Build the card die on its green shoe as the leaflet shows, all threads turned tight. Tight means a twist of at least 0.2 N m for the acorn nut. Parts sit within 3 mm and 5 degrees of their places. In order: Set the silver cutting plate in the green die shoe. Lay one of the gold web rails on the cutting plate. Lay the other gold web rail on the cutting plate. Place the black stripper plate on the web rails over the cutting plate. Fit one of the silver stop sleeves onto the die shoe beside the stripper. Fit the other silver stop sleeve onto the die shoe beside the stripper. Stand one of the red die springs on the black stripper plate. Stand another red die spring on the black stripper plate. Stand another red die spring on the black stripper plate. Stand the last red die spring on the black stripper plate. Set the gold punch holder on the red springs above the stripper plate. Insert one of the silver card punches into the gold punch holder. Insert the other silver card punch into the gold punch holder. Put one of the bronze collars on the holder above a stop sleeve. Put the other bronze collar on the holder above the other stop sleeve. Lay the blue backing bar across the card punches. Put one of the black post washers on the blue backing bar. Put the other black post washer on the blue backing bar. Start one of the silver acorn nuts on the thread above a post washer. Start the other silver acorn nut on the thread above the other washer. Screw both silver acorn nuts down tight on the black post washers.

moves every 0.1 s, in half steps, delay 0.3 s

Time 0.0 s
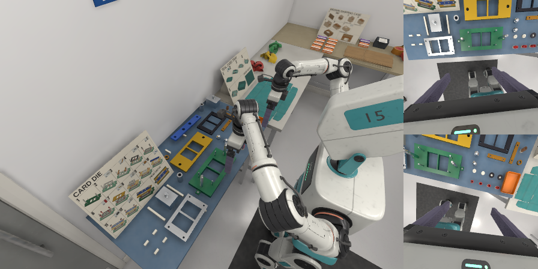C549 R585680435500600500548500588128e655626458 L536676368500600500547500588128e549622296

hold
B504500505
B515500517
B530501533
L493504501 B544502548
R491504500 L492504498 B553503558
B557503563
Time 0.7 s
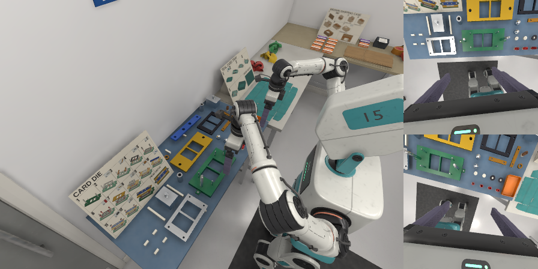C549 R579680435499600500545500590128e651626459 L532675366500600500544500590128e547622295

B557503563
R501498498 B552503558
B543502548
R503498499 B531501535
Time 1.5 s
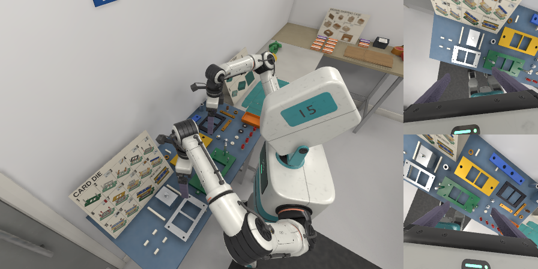C549 R513681424501600500515500599128e574626469 L490676344501600500514500599128e528622281

R503500504 L500500504 B500500453
B501500442
B501500435
R502500501 L502498501 B500500433
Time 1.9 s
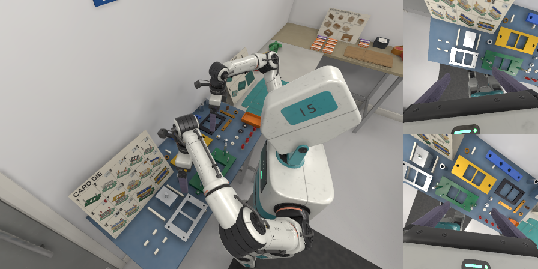C549 R518680428500600500519500598128e578626470 L490676349500600500519500598128e524622284

B500500436
L500500500 B500500443
B501500454
B500500469
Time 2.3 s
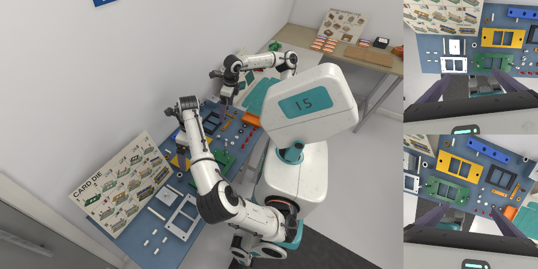C549 R535680444500600500540500592128e601626473 L491676374500600500540500592128e512622300

R498500499 L499500497 B500500486
R497500496
hold
L498500499
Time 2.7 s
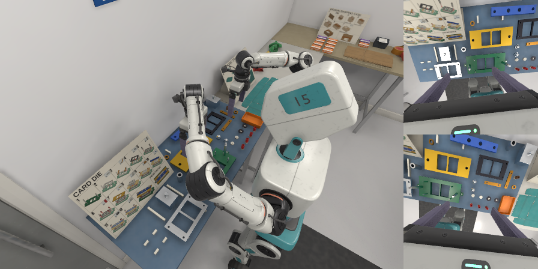C549 R547680452500600500551501586128e618626472 L494676387500600500551500586128e504622314

hold
hold
hold
R499510515500514500500 L496516485500500500460
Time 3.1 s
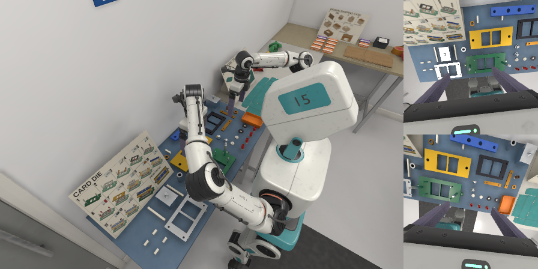C549 R546680451500600500551500586128e617626471 L494676387500600500551500586128e504622313

R502524532500532500500e507520517 L494534468500500500460
R503540553500552500500e511532528 L490554448500500500460
R502554568500568500500e515536528 L488570434500500500460
R502568577500578500500e514546531 L489582428500500500460
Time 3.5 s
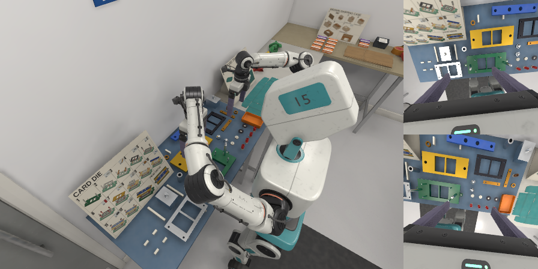C549 R546682454500600500558500582128e618626472 L494678384500600500551500586128e504623312

R503574580500580500500e512554535 L487588427500502500460
R505580580500578500500e510556534 L488590429500502500469
R503582580502576501500e509558531 L487592431
R503586575503576499500e506558528 L489592432
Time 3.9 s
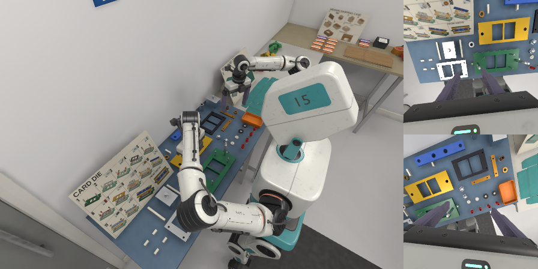C549 R547695469500600499591500542128e621635478 L491694370500600500551500586054e500629297

R502586572503572499500e505556522 L488594434
R503584566502566501500e503546517 L489596437e493568443
R502576559502558501500e502544514 L490596439498502499500e493578443
R501558543502542501500 L491592442e499578448
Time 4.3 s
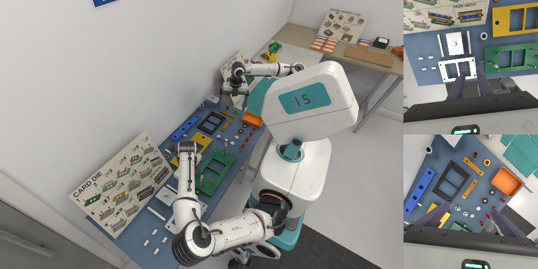C549 R548713486500600500599500485128e622648485 L489715355500600501552500586034e497639282

R500538527500526500500 L490584448e506568452
R500518513500514500500 L492562462e507548468
L496540476e505532480
L499518488e503518490
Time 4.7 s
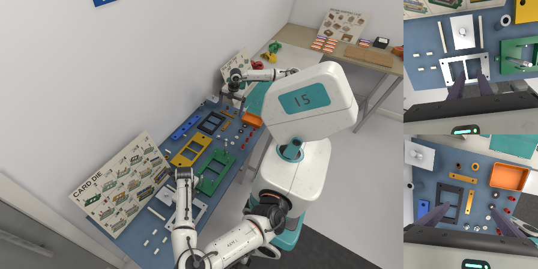C549 R548728497500600500586500448128e623657488 L487736342500600500552500585034e496656269

Le500510496
L500500500
hold
L499504502
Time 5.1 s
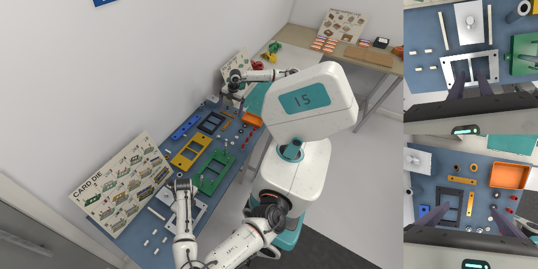C549 R548730498500600500584500445128e622658489 L486743337500600500552500585034e497664264

L501522503
L502542501
L500546500
L500538500
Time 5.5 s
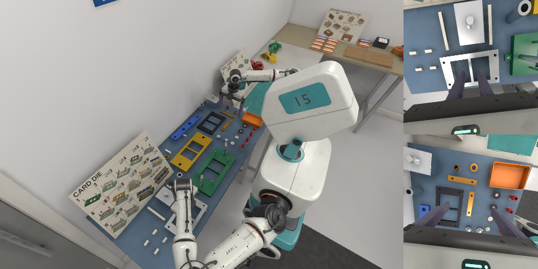C549 R548730498500600500584500445128e622657489 L486744337500600500552500585034e497664264

L500520500
L500506500
hold
hold
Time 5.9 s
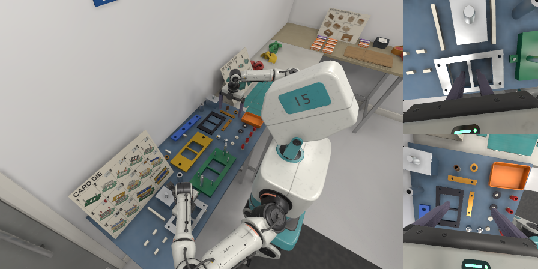C549 R548730498500600500584500445128e622657489 L486753337500600500552500585034e496667265

L500500500500500500466
hold
hold
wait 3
L500496500
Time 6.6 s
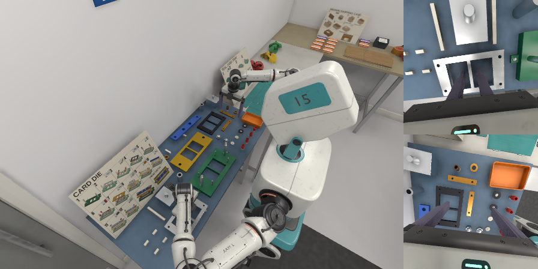C549 R548730498500600500584500445128e622657489 L486753338500600500552500585022e496667265

L500476500
L501450503
L505420516
L514398527
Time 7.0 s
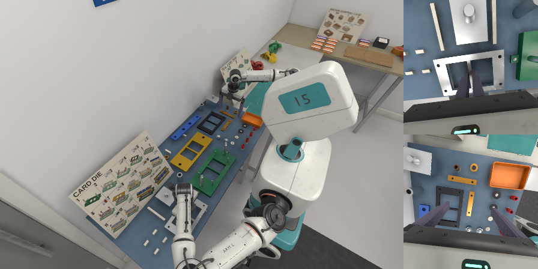C549 R548730498500600500584500445128e622657489 L486753337500600500552500585009e496667265

L518394536
L521402544e492448534
L525412553502502501500e490444547
L530422562e488448556
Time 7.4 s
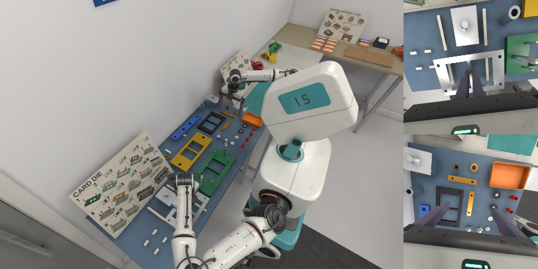C549 R548730498500600500584500445128e622657489 L488736341500600500552500585009e496663266

L540450573e482452572
L545478585e481458589
L547492590500502500500e483464597
L548494593e489470599
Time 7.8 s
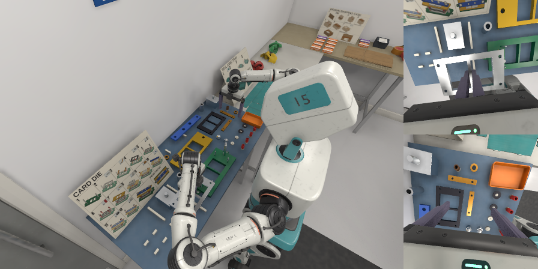C549 R548730498500600500584500445128e622657489 L494719353500600500553500585009e493652276

L548494593e495474600
L547494590e502478599
L546494592503502499500e508482597
L547496590e512488597
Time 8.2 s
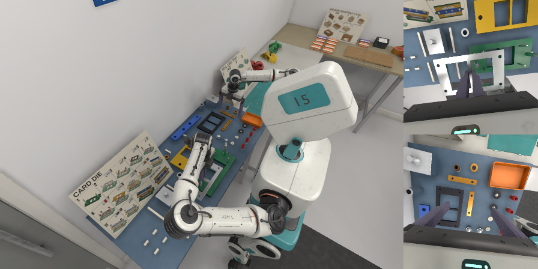C549 R548730498500600500584500445128e622658489 L504719373500600499553501585009e490644297

L544506587502502501500e516496593
L540520578e517504587
L526550551e507520562
L512572526e497530538
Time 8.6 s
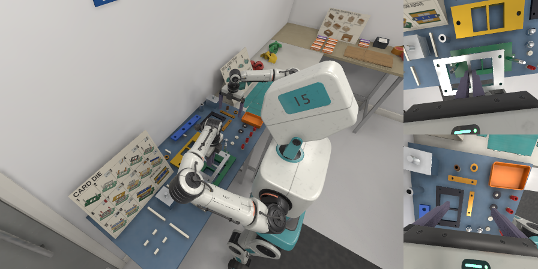C549 R548730498500600500584500445128e622657489 L515719393500600499554500584009e491640320

L503566508e492530521
L499542502e495520511
L500518500e498508504
hold
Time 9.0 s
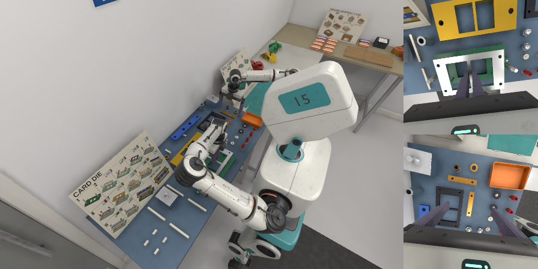C549 R548730498500600500584500445128e622657489 L520733403500600500555500584009e493644335

hold
hold
hold
hold
L501502498
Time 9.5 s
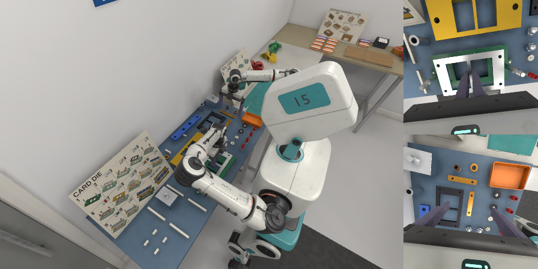C549 R548730498500600500584500445128e622658489 L520737403500600500555500584009e492647337

L499510497499500497500
L501512498
L500510500
L501518498
L501528498
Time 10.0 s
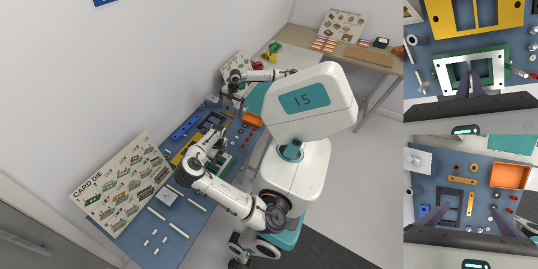C549 R548730498500600500584500445128e622658489 L520740403501600500555500584009e492649337

L500536500e500514513
L500536500e500514513
L500524500e500512509
L501510498e500506504
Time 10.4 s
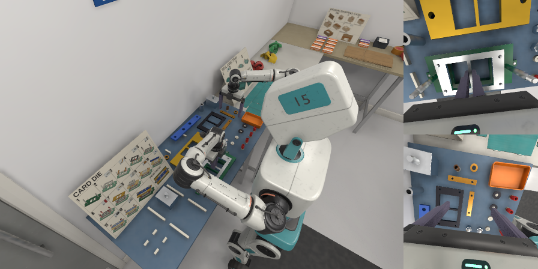C549 R548730498500600500584500445128e622658489 L520746402501600500555500584009e491652338

L500498500e501500503
Le502498501
hold
hold
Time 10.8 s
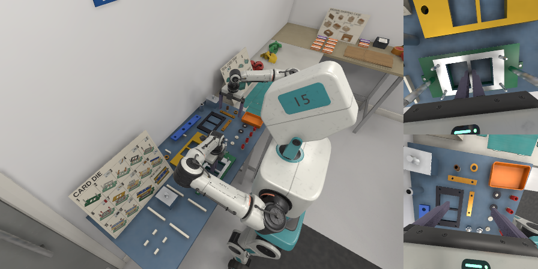C549 R548730498500600500584500445128e622658489 L520752403501600500555500584009e491655340

R500498500500500500460 L501502498500500500535
R500498500500500500460
R500500500500500500460
R500502500500500500460
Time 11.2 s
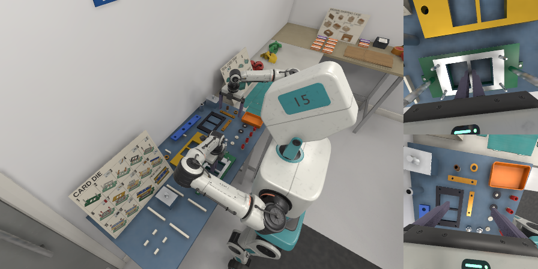C549 R548730498500600500584500445128e622658489 L520752403501600500555500584009e491654340

R500500500500500500460
R500500500500500500460 L500500500
R500500500500500500460
R500500500500500500460
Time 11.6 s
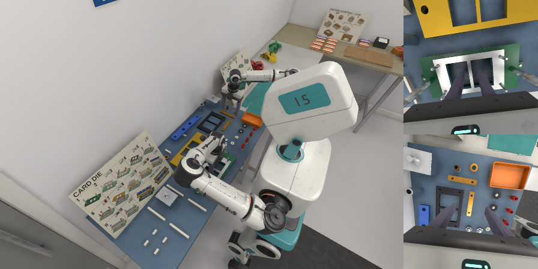C549 R548730498500600500584500445088e622658489 L520752403501600500555500584044e491655340

R500500500500500500461
hold
hold
hold
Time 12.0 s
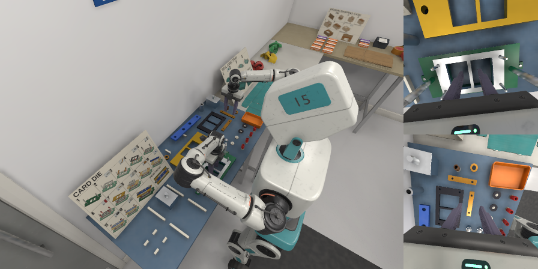C549 R548730498500600500584500445052e622658489 L520752403501600500555500584044e491655340

R500502500 L500496500
R500518500 L501478498
R500538500 L501456489
R501560498 L505440462
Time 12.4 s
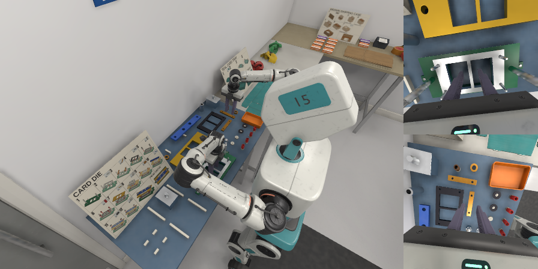C549 R548730498500600500584500445035e622658489 L520752403501600500555500584044e491655340

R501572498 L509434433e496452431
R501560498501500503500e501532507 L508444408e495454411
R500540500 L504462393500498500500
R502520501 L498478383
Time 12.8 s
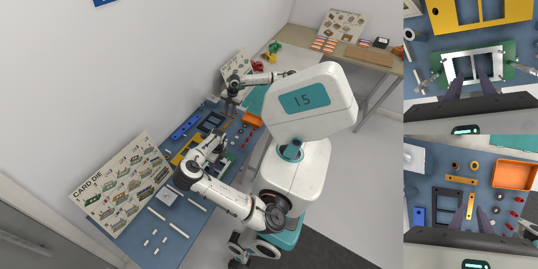C549 R548740498501600500584499445035e622660489 L521742397501600500555500584044e490650335

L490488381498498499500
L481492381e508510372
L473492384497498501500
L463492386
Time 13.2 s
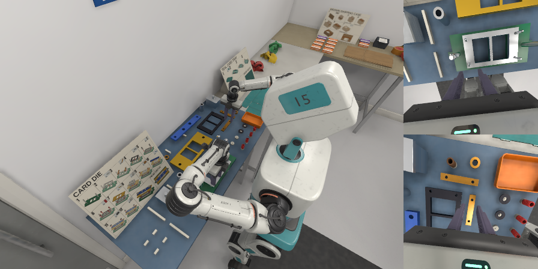C549 R548747498499600500584500445035e622665490 L521734377500600501554499584044e489643312

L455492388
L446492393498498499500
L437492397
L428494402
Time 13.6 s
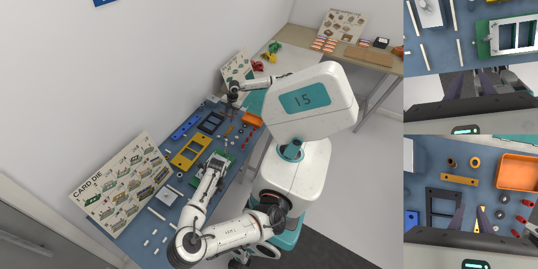C549 R548747498499600500584501445035e622665490 L514732349500600501553499585044e492649281

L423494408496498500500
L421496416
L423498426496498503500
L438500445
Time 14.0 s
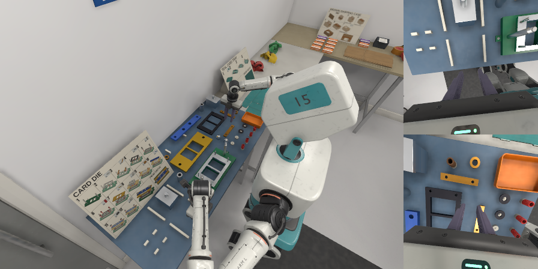C549 R548747498499600500584501445035e622665490 L500730327501600502552498585044e506667253

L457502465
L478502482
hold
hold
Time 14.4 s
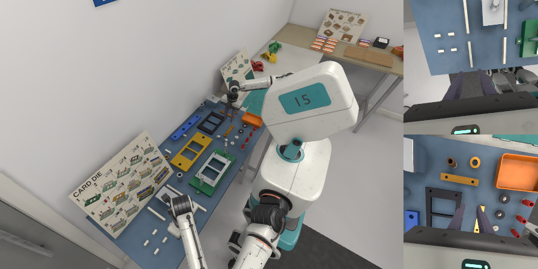C549 R548747498499600500584501445035e622665490 L486730313500600501551499586044e515677246

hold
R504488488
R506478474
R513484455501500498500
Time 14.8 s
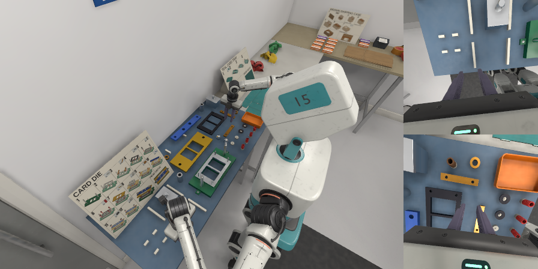C549 R548747498499600500584501445035e622665490 L484730312500600500551500586044e515677245

R517500444
R514514453498502499500
R509520473
R504516488
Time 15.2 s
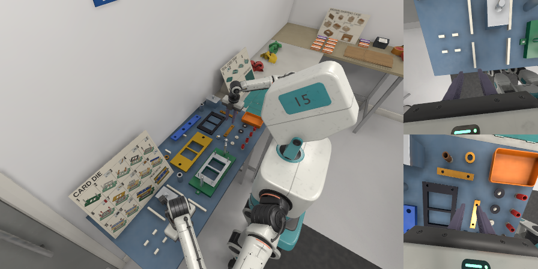C549 R550744493500600501584501445035e624664490 L484730312500600500551500586044e515677245

hold
hold
hold
R502520501
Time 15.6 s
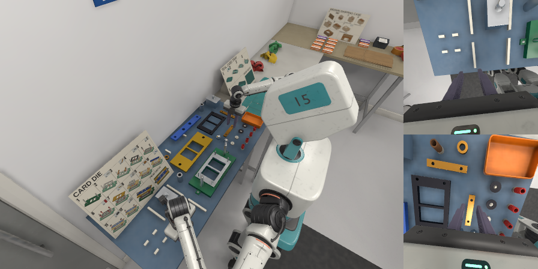C549 R552748486500600500583500445035e625665490 L484730312500600500551500586044e515677245

R502540501
R502542501
R500534500
R500520500
R500506500
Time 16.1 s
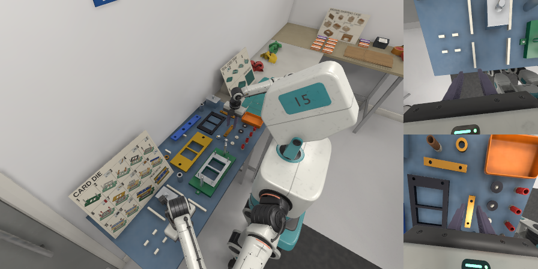C549 R552752486500600500583500445035e625666490 L484730312500600500551500586044e515677245

hold
hold
R500500500500500500465
hold
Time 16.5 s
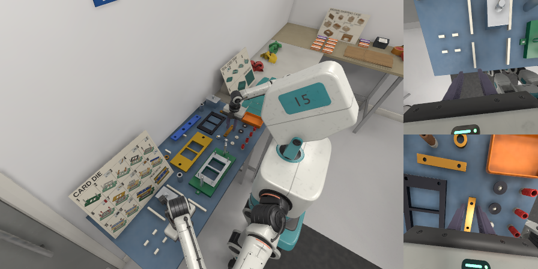C549 R552757486500600500583500445035e624668491 L484730312500600500551500586044e515677245

hold
hold
R500496500
R500476500
R498450495500502500500
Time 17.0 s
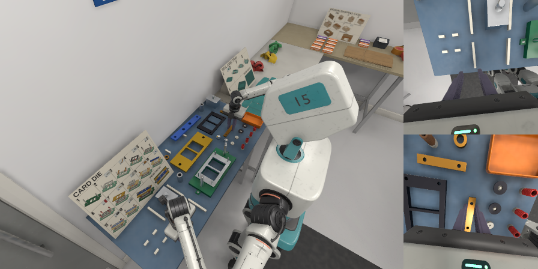C549 R552757486500600500583500445020e624668491 L484730312500600500551500586044e515677245

R492428471500518500500e500472496
R485418444500536500500e489464495
R481424417500554500500e472464493
R478436400500566500500e460462491
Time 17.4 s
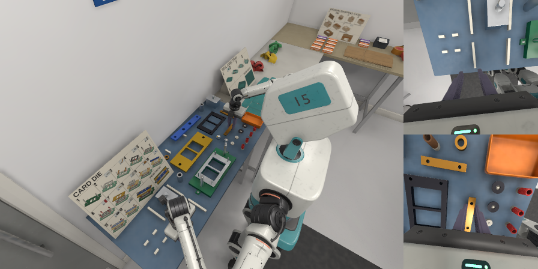C549 R552751485500600500583500444020e625667490 L484730312500600500551500586044e515677245

R476444395498570499500e451454487
R477444393497570501500e447446481
R475444392497570501500
R475446392498572499500
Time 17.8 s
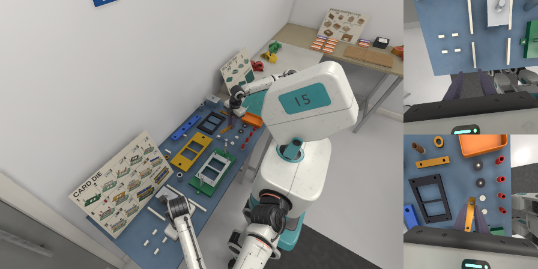C549 R548735469500600501556501417020e620658489 L484730312500600500551500586044e515677245

R475454389498574499500
R474466387499574502500e432440448
R475488387499576502500e427442439
R477514393499572502500e426458439
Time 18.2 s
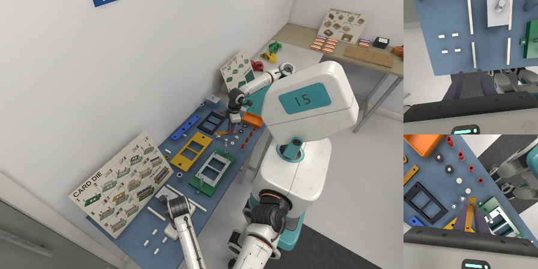C549 R543723445501600500507500400020e606646483 L484730312500600500551500586044e515677245

R483556431497546501500e436492462
R491588473497520501500e453520488 L500500500
R499582497
R502554501
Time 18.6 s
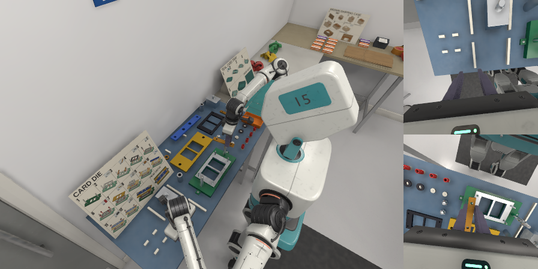C549 R538721421500600501453501412020e590634471 L484730312500600500551500586044e515677245

R500526500
hold
hold
hold
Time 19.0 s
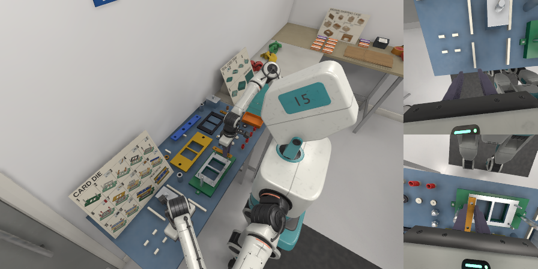C549 R537735417500600500445500416020e582639469 L484730312500600500551500586044e515677245

hold
R502506501
R502516501
R502520501
R500520500
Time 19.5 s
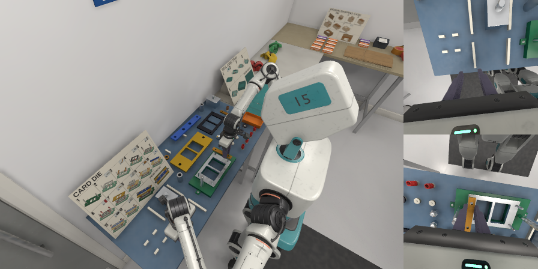C549 R537738417500600500446500416020e582639469 L484730312500600500551500586044e515677245

R500528500
R500538500
R500534500
R500520500
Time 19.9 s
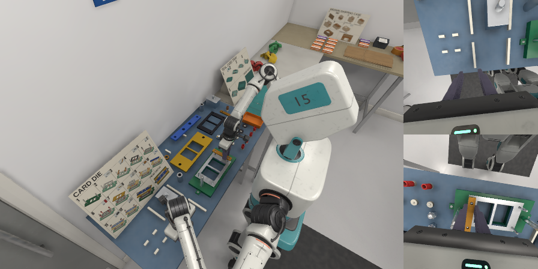C549 R537742417500600500446500416020e580641469 L484730312500600500551500586044e515677245

R500508500
hold
hold
R500500500500500500514
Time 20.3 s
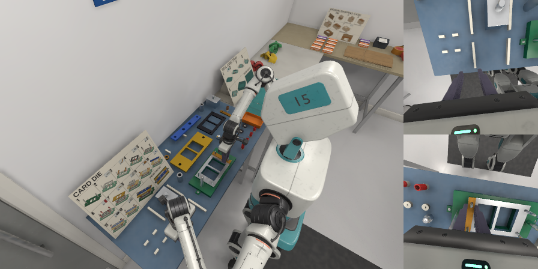C549 R537748417500600500446500416020e577644469 L484730312500600500551500586044e515677245

hold
hold
hold
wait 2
R500488500
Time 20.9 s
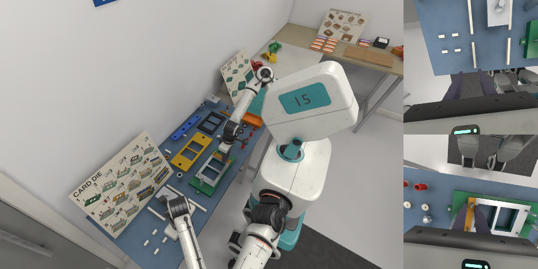C549 R537749417500600500446500416032e577644469 L484730312500600500551500586044e515677245

R500468500
R500440500
R500414500e537460498
R500398504
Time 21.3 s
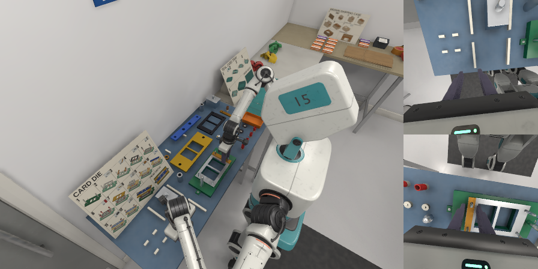C549 R537748417500600500446500416034e577644469 L484730312500600500551500586044e515677245

R502392514
R508416542
R513460582
R517494609
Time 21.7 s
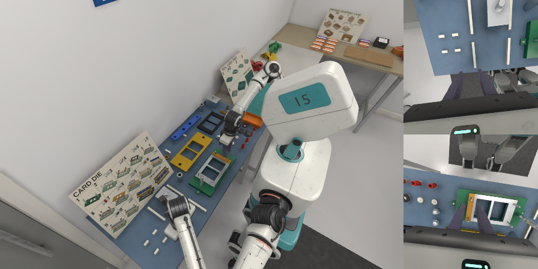C549 R537730418499600500446500416034e585636469 L484730312500600500551500586044e515677245

R519512614501502498500e572534544
R520522613e565534536
R518528612e559540534
R518534612e553542528
